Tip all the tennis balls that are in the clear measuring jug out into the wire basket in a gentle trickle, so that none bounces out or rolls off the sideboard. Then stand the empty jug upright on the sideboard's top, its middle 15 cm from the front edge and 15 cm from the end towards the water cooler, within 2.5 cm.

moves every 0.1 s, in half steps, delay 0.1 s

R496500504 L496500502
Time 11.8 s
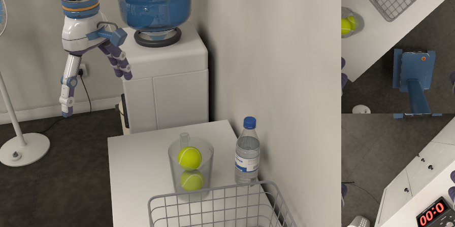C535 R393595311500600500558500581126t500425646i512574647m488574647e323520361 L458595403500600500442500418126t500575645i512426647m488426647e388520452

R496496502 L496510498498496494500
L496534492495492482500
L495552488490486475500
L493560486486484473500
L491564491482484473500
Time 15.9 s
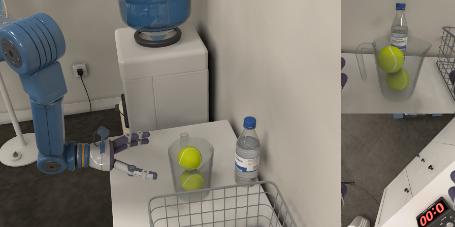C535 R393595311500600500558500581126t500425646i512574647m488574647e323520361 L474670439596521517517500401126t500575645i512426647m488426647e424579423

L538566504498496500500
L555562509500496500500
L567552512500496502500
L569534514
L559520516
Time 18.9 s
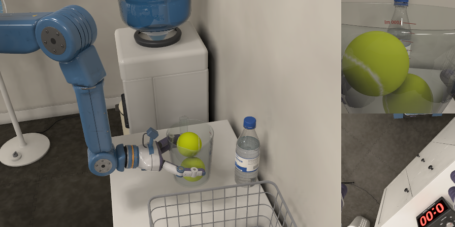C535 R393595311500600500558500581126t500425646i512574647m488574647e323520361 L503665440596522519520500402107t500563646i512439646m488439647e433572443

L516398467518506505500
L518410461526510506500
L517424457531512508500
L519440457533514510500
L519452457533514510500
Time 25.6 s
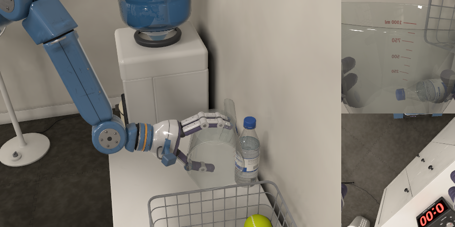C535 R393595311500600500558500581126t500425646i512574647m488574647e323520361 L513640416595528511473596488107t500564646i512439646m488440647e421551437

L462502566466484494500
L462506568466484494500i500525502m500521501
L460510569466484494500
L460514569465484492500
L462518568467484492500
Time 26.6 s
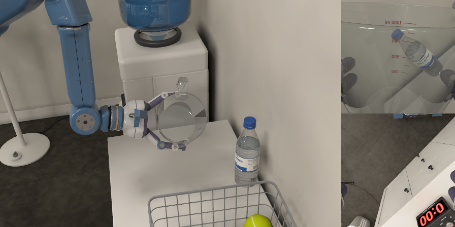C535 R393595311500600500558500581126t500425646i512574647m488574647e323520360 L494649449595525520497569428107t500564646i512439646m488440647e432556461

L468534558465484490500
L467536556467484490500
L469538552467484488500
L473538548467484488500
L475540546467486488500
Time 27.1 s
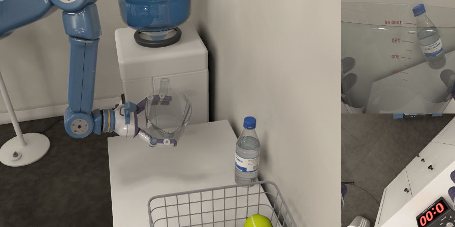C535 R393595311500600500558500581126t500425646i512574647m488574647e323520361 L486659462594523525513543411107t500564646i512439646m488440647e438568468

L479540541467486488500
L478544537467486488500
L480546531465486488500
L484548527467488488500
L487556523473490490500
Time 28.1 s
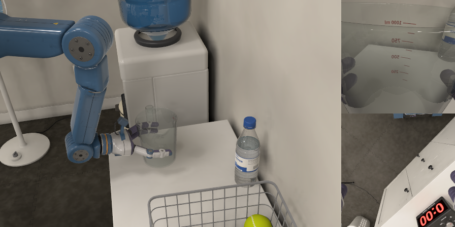C535 R393595311500600500558500581126t500425646i512574647m488574647e323520361 L479686474593521532532501405107t500563646i512439646m488440647e440595456

L496512504
hold
hold
hold
Lt500480502i500519502m500517502
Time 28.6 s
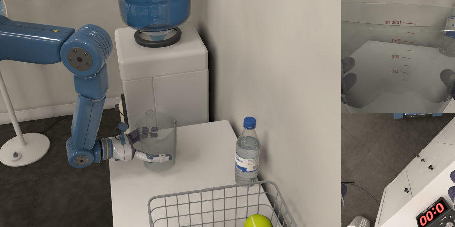C535 R393595311500600500558500581126t500425646i512574647m488574647e323520361 L479688474593521532532500405107t500563646i512439646m488440647e440597456

Lt500493501i500507501m500506501
Lt500501500i500499500m500499500
Lt500503500i500497500m500497500
Lt500504500i500495500m500495500
Lt500507500i500491500m500490500
L498498502m500492500
Lt500503500i500497500m500496500
hold
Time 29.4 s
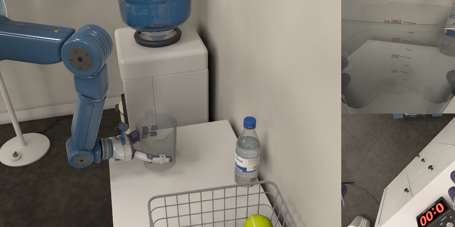C535 R393595311500600500558500581126t500425646i512574647m488574647e323520361 L479688473593521532532500405126t500573645i512428646m488428646e440597455

Lt500499500
L496498502
L484496499
L466494494
L443490487
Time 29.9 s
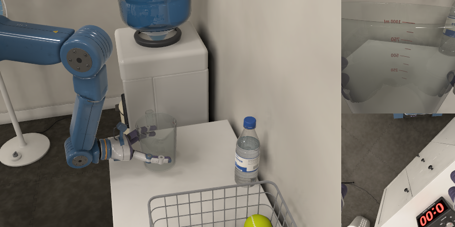C535 R393595311500600500558500581126t500425646i512574647m488574647e323520361 L476688473593521531532500405126t500572645i512429646m488428646e439597453

L429484480
L418474477
L414464475
L423454479
L435450482
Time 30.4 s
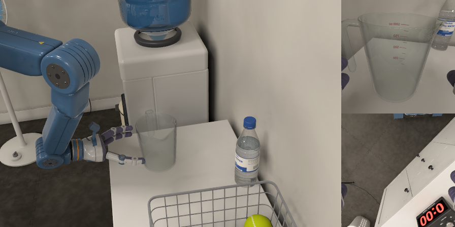C535 R393595311500600500558500581126t500425646i512574647m488574647e323520361 L457680466593522531532501405126t500572645i512429646m488428646e432596433

L451454489
L468466494
L484482499
L492494502
hold
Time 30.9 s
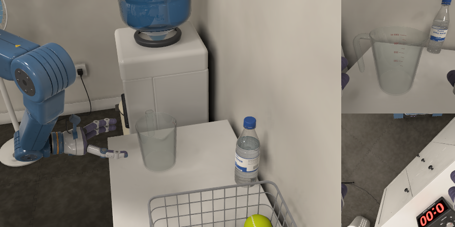C535 R393595311500600500558500581126t500425646i512574647m488574647e323520361 L450673464593521531532501405126t500572645i512429646m488428646e425592422

hold
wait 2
L496502502
hold
hold
L496500502
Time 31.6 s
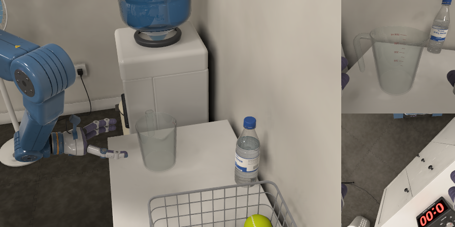C535 R393595311500600500558500581126t500425646i512574647m488574647e323520361 L450673464593521531532501405126t500572645i512429646m488428646e425592422

hold
hold
hold
hold
hold
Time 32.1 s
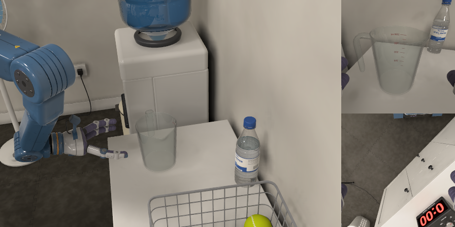C535 R393595311500600500558500581126t500425646i512574647m488574647e323520361 L450673464593521531532501405126t500572645i512429646m488428646e425592422

hold
hold
hold
hold
hold
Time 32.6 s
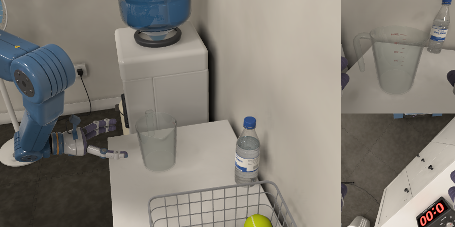C535 R393595311500600500558500581126t500425646i512574647m488574647e323520361 L450673464593521531532501405126t500572645i512429646m488428646e425592422

done
